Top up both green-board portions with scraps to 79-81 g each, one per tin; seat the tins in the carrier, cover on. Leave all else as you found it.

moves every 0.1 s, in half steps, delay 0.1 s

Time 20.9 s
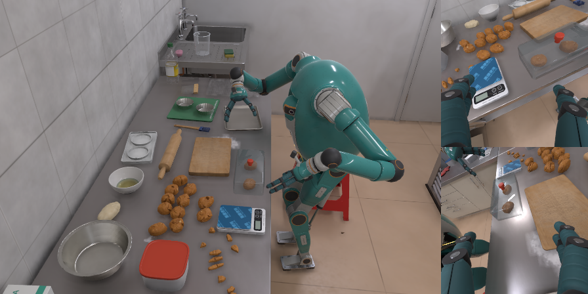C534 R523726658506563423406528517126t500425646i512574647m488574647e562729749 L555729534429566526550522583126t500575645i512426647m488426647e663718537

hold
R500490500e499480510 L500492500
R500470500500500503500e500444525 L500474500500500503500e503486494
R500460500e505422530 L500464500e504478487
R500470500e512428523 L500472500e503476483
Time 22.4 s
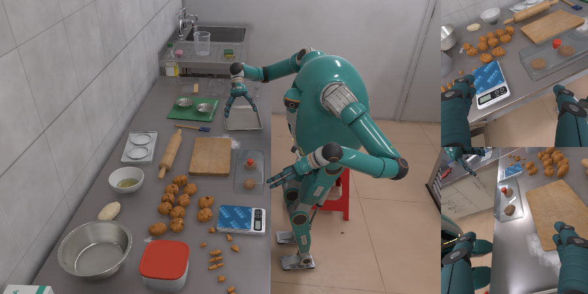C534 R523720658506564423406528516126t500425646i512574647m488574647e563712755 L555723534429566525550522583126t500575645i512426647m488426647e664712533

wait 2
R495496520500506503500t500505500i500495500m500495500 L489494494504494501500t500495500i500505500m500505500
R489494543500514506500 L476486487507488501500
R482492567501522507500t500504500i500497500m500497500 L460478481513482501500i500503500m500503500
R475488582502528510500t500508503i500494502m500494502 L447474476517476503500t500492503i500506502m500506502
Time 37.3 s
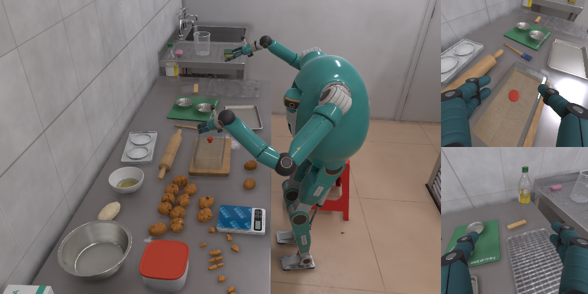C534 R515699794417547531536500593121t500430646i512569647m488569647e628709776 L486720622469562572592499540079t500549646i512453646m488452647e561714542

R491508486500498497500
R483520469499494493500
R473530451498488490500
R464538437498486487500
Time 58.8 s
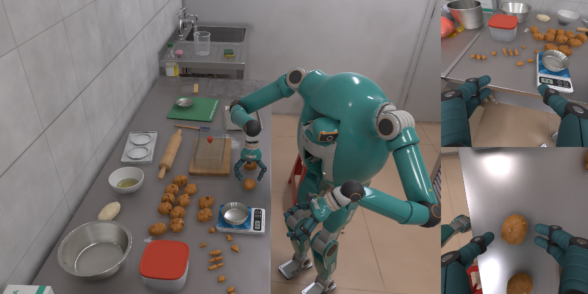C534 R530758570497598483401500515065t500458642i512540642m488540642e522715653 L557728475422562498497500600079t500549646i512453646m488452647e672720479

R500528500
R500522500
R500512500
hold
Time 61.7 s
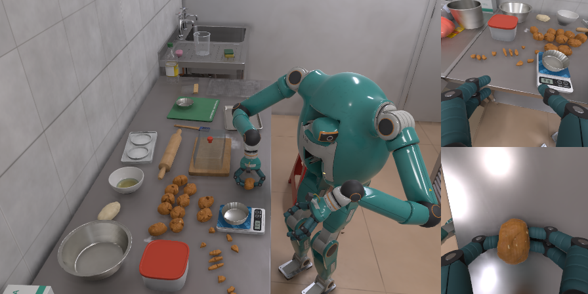C534 R530765570497598483401500515034t500474628i512526630m488525630e524718653 L557728475421562498497500600079t500549646i512453646m488452647e672720479

hold
Ri500497500m500497500
Rt500503499i500496499m500497499
Rt500504499m500496500
hold
R500492500i500497500
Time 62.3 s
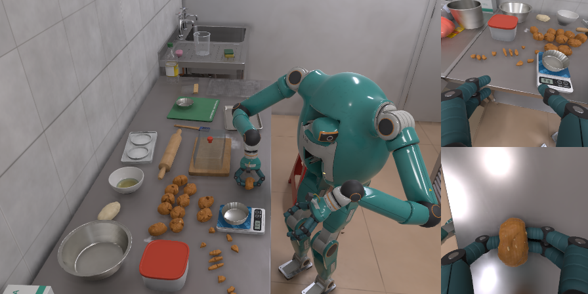C534 R530765570497598483401500515027t500478628i512522629m488522630e524718653 L557728475421562498497500600079t500549646i512453646m488452647e672720479

R500482500t500502500i500498501m500498500
R500472500t500501500i500499501m500499500
R500462500
R500448500
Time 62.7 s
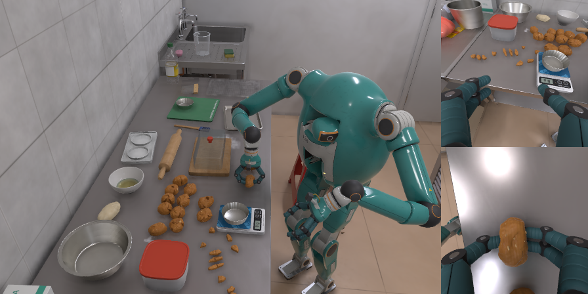C534 R530760570497598483401500515027t500478629i512522630m488522630e522716652 L557728475421562498497500600079t500549646i512453646m488452647e672720479

R500440500m500499500
R500448500t500501500
R501464501t500500501
R500480500
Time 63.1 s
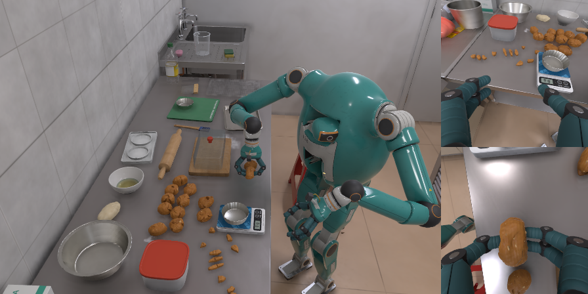C534 R530749570497598483401500515027t500478629i512522630m488522630e519712651 L557728475421562498497500600079t500549646i512453646m488452647e672720479

hold
R500500500t500501499
hold
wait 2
R500480500e490482496
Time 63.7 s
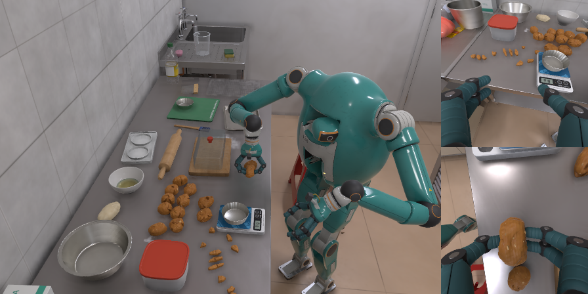C534 R530748570497598483401500515027t500477630i512522630m488522630e519711650 L557728475421562498497500600079t500549646i512453646m488452647e672720479

R500460497e480462495
R496450487493502501500e476454496
R493452476486504503500e483470497
R490458462476506504500
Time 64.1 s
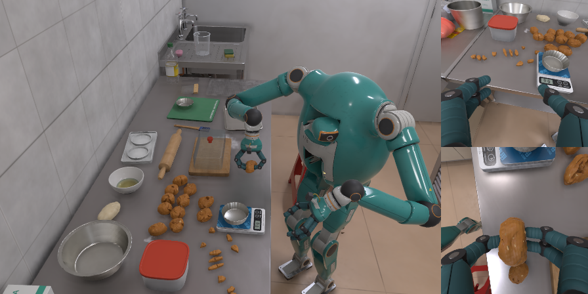C534 R529738567496597478401499517027t500477630i512522630m488522630e515704649 L557728475422562498497500600079t500549646i512453646m488452647e672720479

R485460449469508506500
R483472444469510506500
R480484441468510507500
R480494438468510507500e521538490
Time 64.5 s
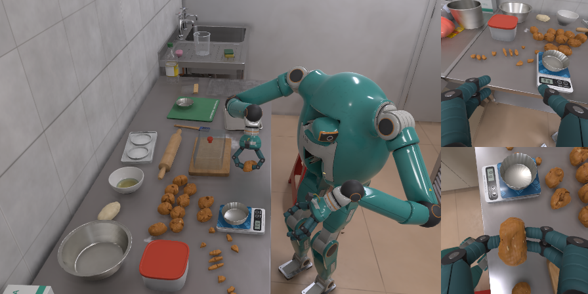C534 R524732554488589456403499524027t500477630i512522630m488522630e516706648 L557728475421562498497500600079t500549646i512453646m488452647e672720479

R480498432470510507500
R477500424482512504500
R472500417496514499500
R471504410511514494500
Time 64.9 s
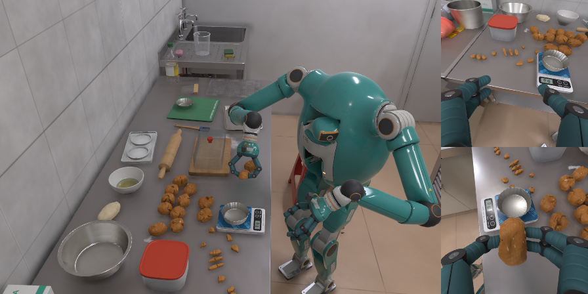C534 R519732538482582446405500532027t500477630i512522630m488522630e519711637 L557728475422562498497500600079t500549646i512453646m488452647e672720479

R471512407523514491500
R475526414527514490500
R480538427524514490500
R485536449518510493500
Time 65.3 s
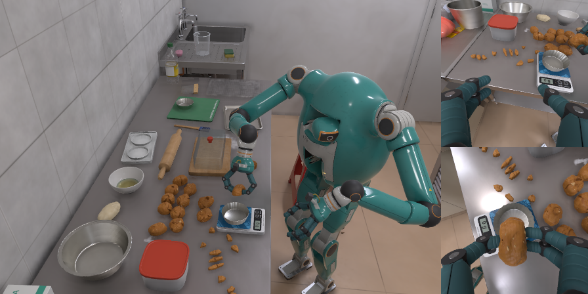C534 R513738519484592464409501542027t500477629i512522630m488522630e521705612 L557728474422562498497500600079t500549646i512453646m488452647e672720479

R488526469511506497500
R494514486
hold
R500498500500500500500
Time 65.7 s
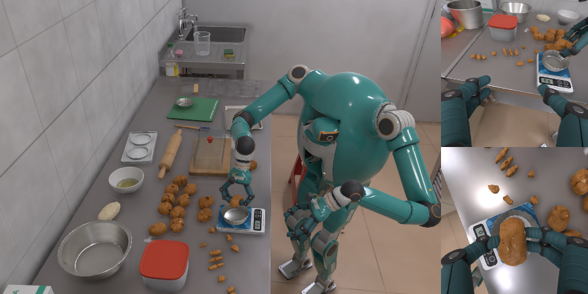C534 R512741515485594469411500545027t500477629i512522630m488522630e523703606 L557728475421562498497500600079t500549646i512453646m488452647e672720479

hold
hold
R499516501
R499532501
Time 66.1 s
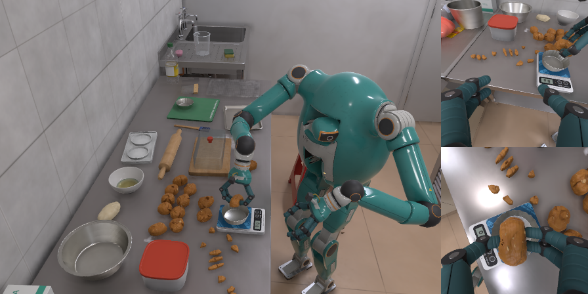C534 R511742515485594469411500545027t500477629i512522630m488522630e523703606 L557728474421562498497500600079t500549646i512453646m488452647e672720479

R500540500
R500536500
R500532500
R500524500
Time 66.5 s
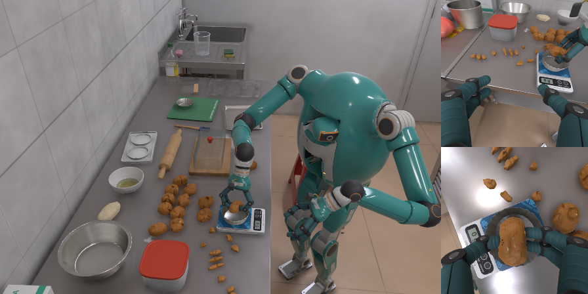C534 R511750515485594469410500545027t500477629i512522630m488522630e525707607 L557728475422562498497500600079t500549646i512453646m488452647e672720479

R500514500t500498500i500502500m500502500
Rt500493501i500507501m500507501
Rt500490501i500510501m500510501
Rt500491500m500509500
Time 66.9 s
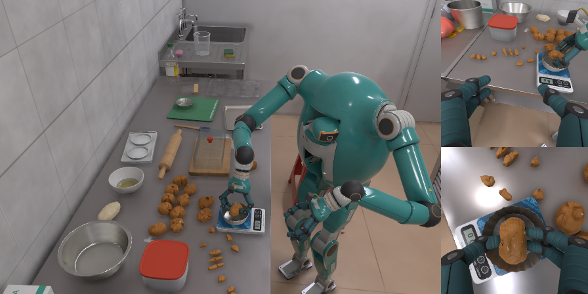C534 R511752515485594469410500545037t500472630i512527631m488527631e525708607 L557728475421562498497500600079t500549646i512453646m488452647e672720479

Rt500494500m500506500
R500498500
R500482500t500499500e492488500
R501462501e486480500
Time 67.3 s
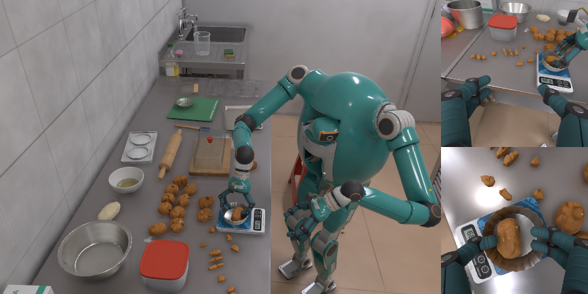C534 R511751515485594469411500545048t500466630i512532631m488532631e524707607 L557728475422562498497500600079t500549646i512453646m488452647e672720479

R504448510
R507442515
R507448515
R507464513
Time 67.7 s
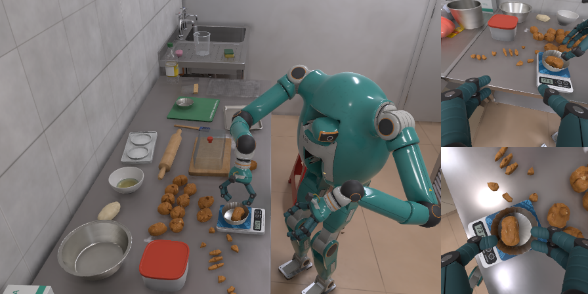C534 R513739518485594469411500545048t500466630i512532631m488532631e522703608 L557728475421562498497500600079t500549646i512453646m488452647e672720479

R503482506
hold
R500500500
hold
Li500499500
